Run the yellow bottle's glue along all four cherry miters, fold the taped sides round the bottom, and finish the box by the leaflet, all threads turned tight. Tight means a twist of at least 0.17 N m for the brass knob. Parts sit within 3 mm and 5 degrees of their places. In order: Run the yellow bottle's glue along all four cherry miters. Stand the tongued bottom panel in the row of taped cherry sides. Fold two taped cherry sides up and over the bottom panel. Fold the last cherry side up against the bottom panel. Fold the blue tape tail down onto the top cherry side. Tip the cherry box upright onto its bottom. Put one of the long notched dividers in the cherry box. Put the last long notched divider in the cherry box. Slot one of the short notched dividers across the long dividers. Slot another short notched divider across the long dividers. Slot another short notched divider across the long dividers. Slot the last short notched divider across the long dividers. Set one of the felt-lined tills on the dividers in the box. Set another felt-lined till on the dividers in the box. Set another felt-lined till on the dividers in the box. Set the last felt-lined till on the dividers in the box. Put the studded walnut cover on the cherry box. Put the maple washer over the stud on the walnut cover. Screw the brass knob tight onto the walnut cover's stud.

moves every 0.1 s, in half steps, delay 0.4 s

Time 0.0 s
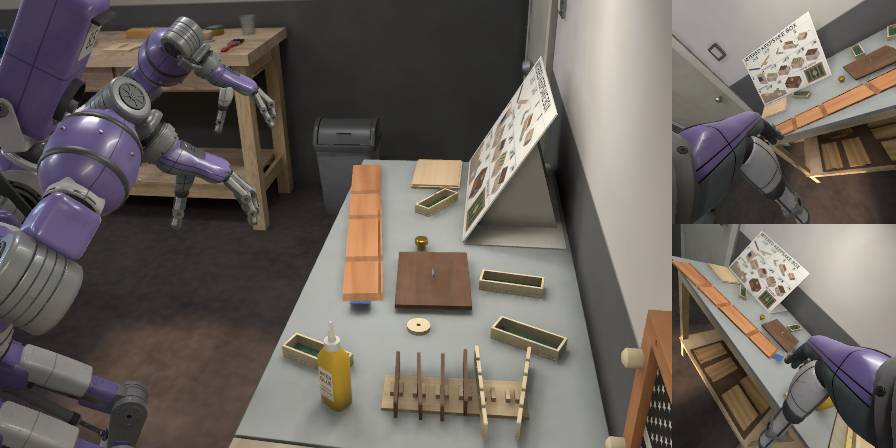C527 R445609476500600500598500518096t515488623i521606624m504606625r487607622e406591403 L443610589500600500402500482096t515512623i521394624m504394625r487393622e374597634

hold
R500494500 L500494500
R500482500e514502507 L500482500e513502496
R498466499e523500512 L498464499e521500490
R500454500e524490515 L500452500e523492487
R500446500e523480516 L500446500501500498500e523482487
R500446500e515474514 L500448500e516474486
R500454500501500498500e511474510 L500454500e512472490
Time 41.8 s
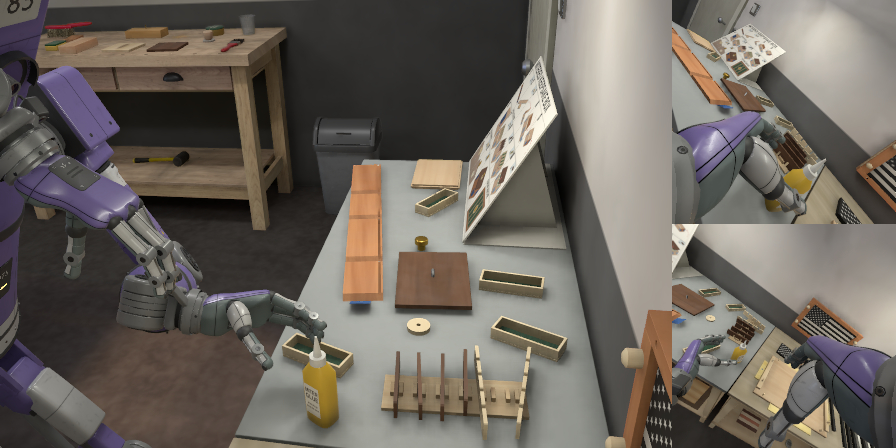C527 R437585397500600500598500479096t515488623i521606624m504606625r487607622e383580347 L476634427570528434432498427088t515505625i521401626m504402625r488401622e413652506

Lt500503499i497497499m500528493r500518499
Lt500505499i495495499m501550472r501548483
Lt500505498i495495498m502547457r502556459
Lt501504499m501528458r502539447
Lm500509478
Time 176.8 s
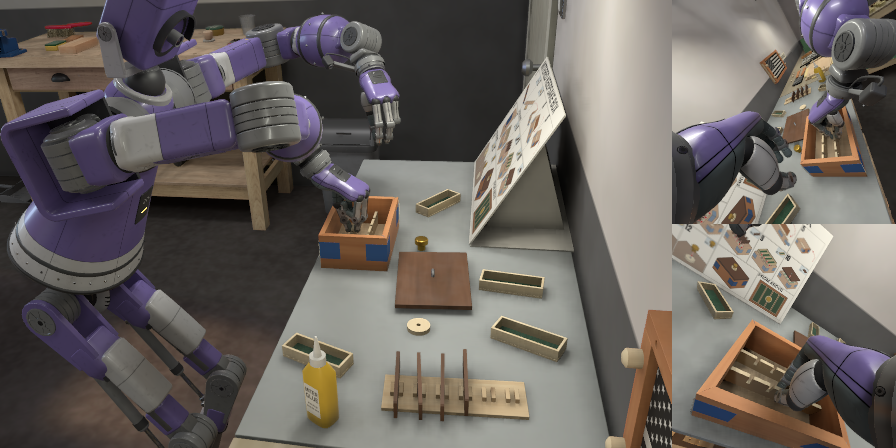C527 R500648535503600499594497465000t515537625i516552626m506544564r490542558e470570476 L516614571505599484471517594022t515471624i524435625m506434625r490460566e454580649

Rt502506498i501495498
Rt500502499i500498499
Rt500499500i500500501
Rt500498500i500501500
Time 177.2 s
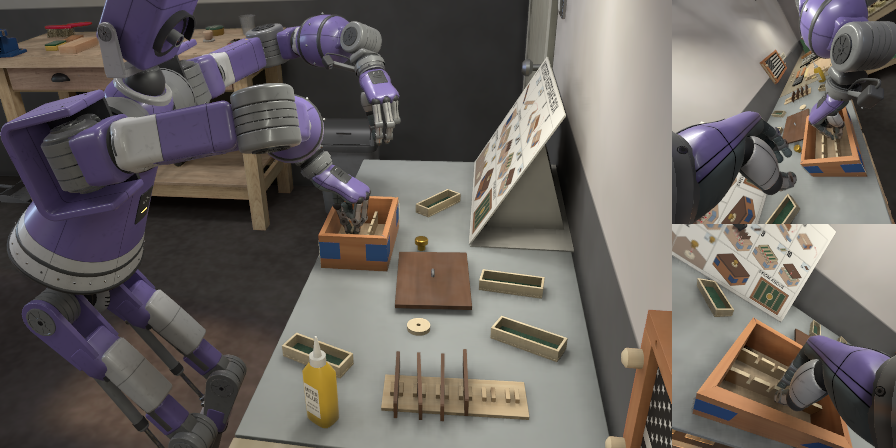C527 R500649535502600499594498465000t515537625i516552626m506544564r490542558e470571476 L516614571505599484471517594022t515471624i524435625m506434625r490460566e454580649

Rt500498500i500502500
Rt500498500i500503500
Rt500495500i499507500m500500502r500500501
Rt500496500i499507500r500499504
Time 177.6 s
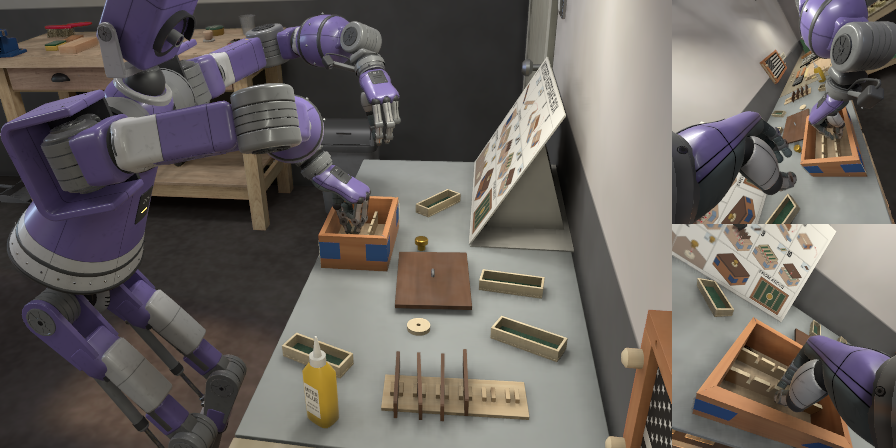C527 R500649535502600499594498465000t515536624i516553626m506544564r490542558e470571476 L516614571505599484471517594022t515471624i524435625m506434625r490460566e454580649

Rt500499500i499505500m500497505r500499506
Rm500498505
R500498500r500499504
R500492500m500500502r500499503
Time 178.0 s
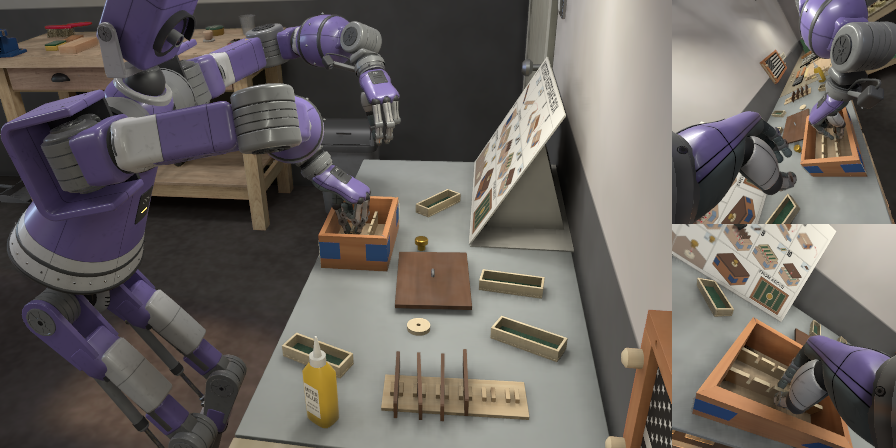C527 R500649535502600499594498465002t514533624i516556626m506544565r490542558e470571476 L516614571505599484471517594022t515471624i524435625m506434625r490460566e454580649

R500482500m500500502
R500468500m500500502r500500501
R500456500
R500440500m500501502e488460492
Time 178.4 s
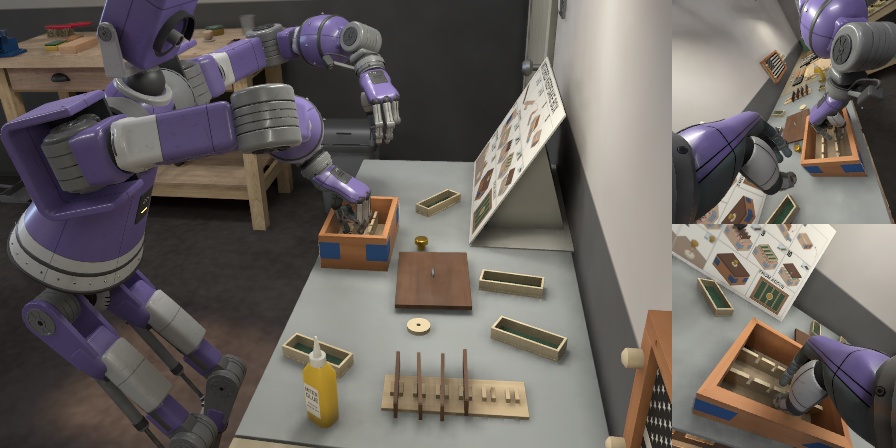C527 R500649535502600499594498465005t514532624i515561626m507542570r490541564e470571476 L516614571505599484471517594022t515471624i524435625m506434625r490460566e454580649

R498438499e487458491
R500458500e490472493
R500484500
hold
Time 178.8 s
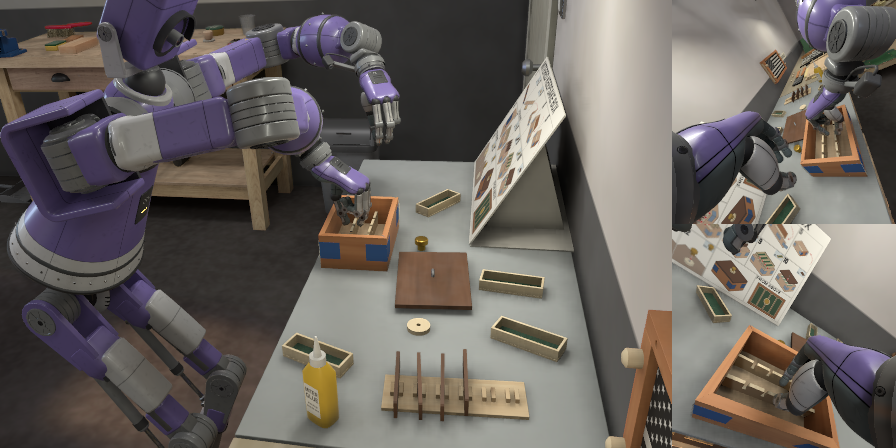C527 R500643535502600499594498465005t514532624i515561626m507542572r490540566e469567474 L516614571505599484471517594022t515471624i524435625m506434625r490460566e454580649

hold
hold
Rt500495501i500506501m499500505
Rt500482502i499521502m499504521
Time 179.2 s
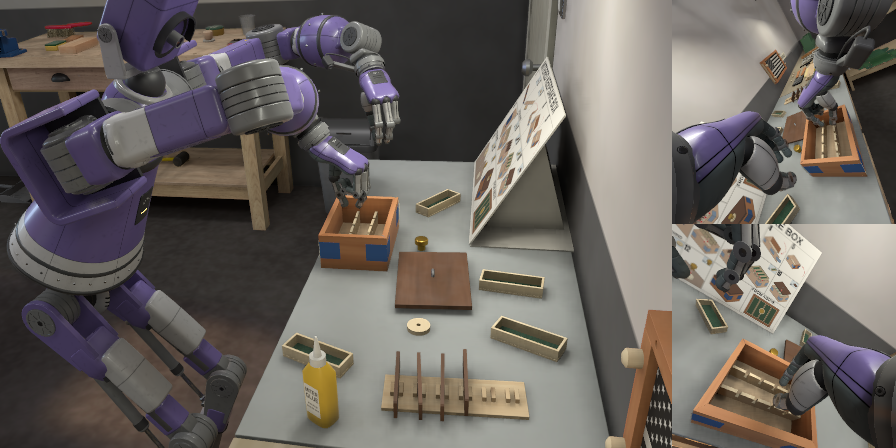C527 R500634535502600499594498465005t514532624i515561626m507543574r490540566e467561473 L516614571505599484471517594022t515471624i524435625m506434625r490460566e454580649

Rt500467501i505534501m497525543
Rt501462498i507533499m499549546
Rt501471496i507525496m500558529
Ri505513497m503540510
Rm502521500
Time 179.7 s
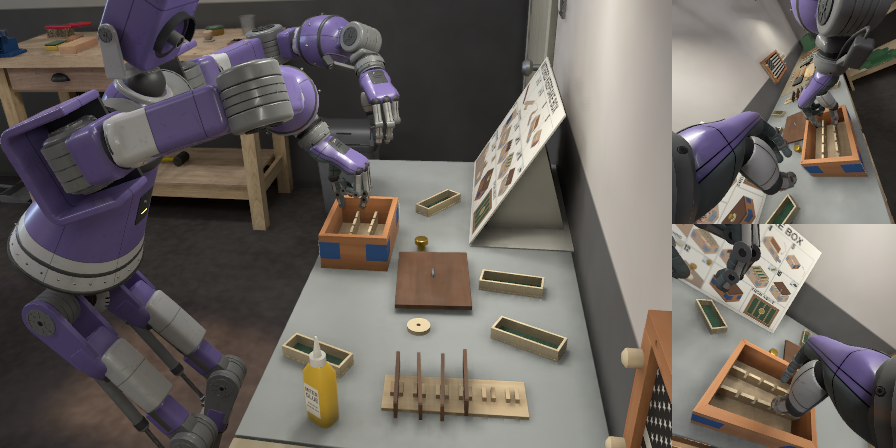C527 R500634535502600499594498465021t514523626i515574628m506544587r490540566e467561473 L516614571505599484471517594022t515471624i524435625m506434625r490460566e454580649

Rt500498500
hold
hold
R514490460500498500500t500508502i500497501m500497500
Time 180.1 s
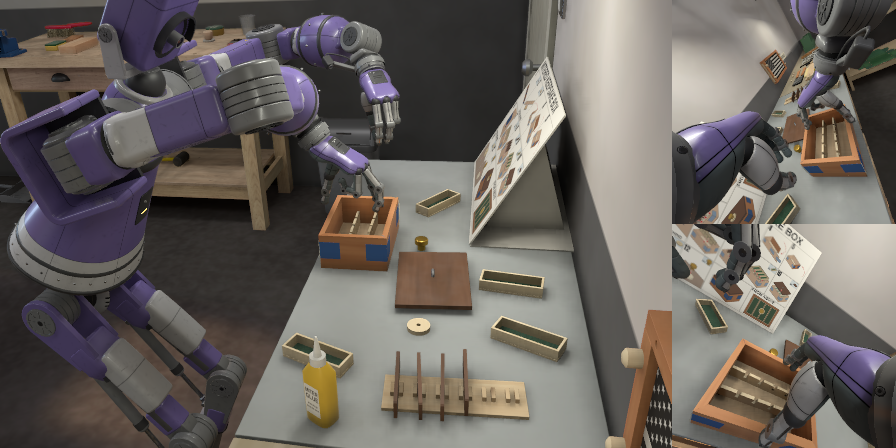C527 R500634535502600499594498465096t515489623i523603625m506602626r490540566e467561473 L516614571505599484471517594022t515471624i524435625m506434625r490460566e454580649

R527482417500496500500t500512501i500491501m500492500
R532478395501496498500t500511501i500488501m500488500e463490402
R530480398501496498500t500511500i500488500m500488500e457490408
R532482399498494499500t500511500i500490500m500488500e453492413
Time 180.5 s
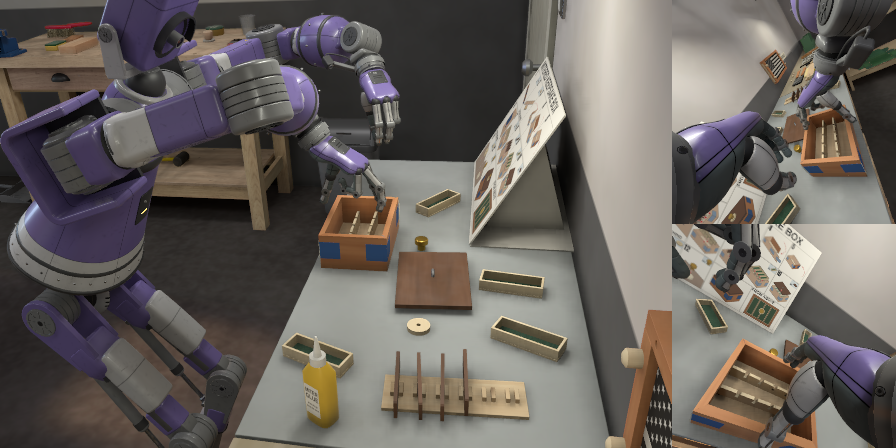C527 R500634535502600499594498465096t515488623i524606624m506606625r490540566e467561473 L516614571505599484471517594022t515471624i524435625m506434625r490460566e454580649

R533486398498494499500t500512500i500489500m500488500e450498418
R533490396t500512500i500489500m500488500
R532494395501496498500t500512500i500490500m500488500
R530498398499496497500t500510500i500488500m500488500
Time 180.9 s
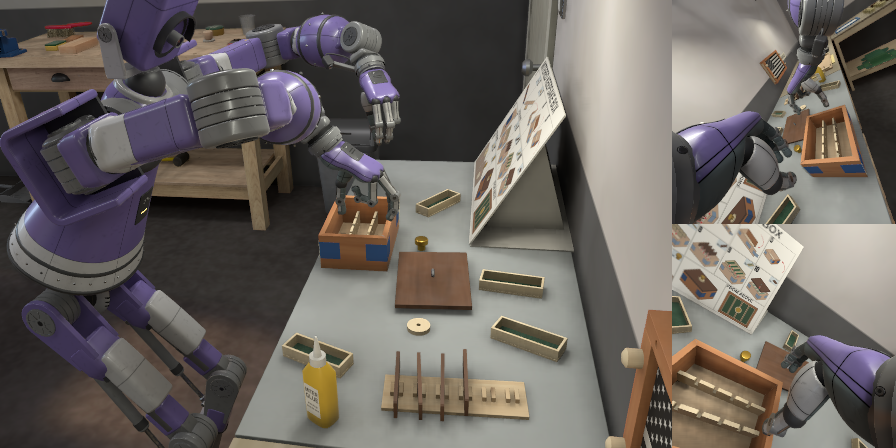C527 R507629514503600500595497468076t515502625i524592626m506593625r490540566e461560455 L516614571505598483471517594022t515471624i524435625m506434625r490460566e454580649

R531500401498496499500t500509500i500488500m500488500e451512446
R533500398498496499500t500509500i500487500m500488500e454512454
R533500398499494497500t500510500i500488500m500488500e456512459
R530500398t500510500i500494500m500494500
